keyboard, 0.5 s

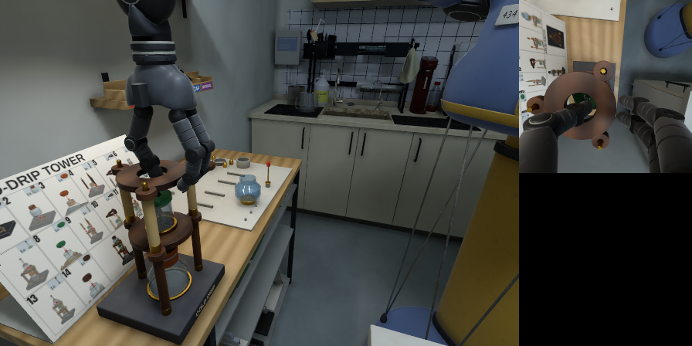R -148 195 435, 1 100 1, 95 -1 -33, 42, tips 0 -33 176, 15 32 178, -15 32 178. Base. Camera 492, 0 40 91, 100 -1 0

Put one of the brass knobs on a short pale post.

> a1 r56 w23
